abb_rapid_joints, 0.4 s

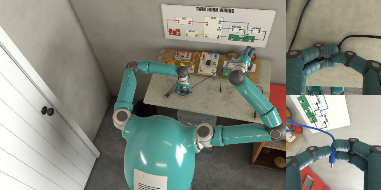R joints 124 111 -46 125 -111 78 -109, 510 -373 1263, 95 -17 -26, 20 -28 94, 3, tips 0 -12 129, 12 8 130, -12 9 131. L joints 126 38 -82 99 -80 85 -3, 454 -33 868, 1 0 -100, 0 -100 0, 0, tips 0 4 126, 12 0 128, -12 0 127. Torso joints 361. Base. Camera -509 -291 2340, 50 29 -82, 29 -94 -16
T_ROB_R: MoveAbsJ [124.5,111.2,-46.1,125.2,-111.0,78.4,-108.8], vmax, fine, tool0;
T_ROB_R: g_MoveTo 3.2;
T_ROB_R: Set_thumb [0.0,-11.6,128.8];
T_ROB_R: Set_index [11.5,8.5,130.0];
T_ROB_R: Set_middle [-11.5,9.0,131.3];
T_ROB_L: MoveAbsJ [125.8,37.9,-81.7,98.6,-80.2,84.8,-2.5], vmax, fine, tool0;
T_ROB_L: g_MoveTo 0.0;
T_ROB_L: Set_thumb [0.0,4.3,126.4];
T_ROB_L: Set_index [11.5,-0.5,128.1];
T_ROB_L: Set_middle [-11.5,-0.3,127.4];
Set_torso [361.4];
Set_base [0.0,0.0,0.0];

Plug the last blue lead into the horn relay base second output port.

T_ROB_R: MoveAbsJ [139.9,101.5,-48.0,116.4,-108.9,91.9,-115.4], vmax, fine, tool0;
T_ROB_R: g_MoveTo 0.0;
T_ROB_R: Set_thumb [0.0,1.3,120.4];
T_ROB_R: Set_index [11.5,-1.4,123.9];
T_ROB_R: Set_middle [-11.5,-3.1,124.0];
T_ROB_L: MoveAbsJ [125.6,37.8,-81.9,98.5,-80.4,84.7,-2.5], vmax, fine, tool0;
T_ROB_L: Set_thumb [0.0,-3.5,121.4];
T_ROB_L: Set_index [11.5,6.2,124.5];
T_ROB_L: Set_middle [-11.5,6.1,124.3];
Set_base [-0.1,0.0,0.0];
